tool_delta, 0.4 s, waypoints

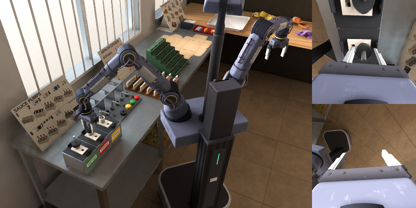R 773 855 1594, 0 100 0, 95 0 30, 110. L -372 1059 1125, 0 100 0, -84 0 54, 55. Base. Camera 1232, 0 62 79, 100 0 0

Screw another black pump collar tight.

R500500500 L500499500500499397500 B500500500
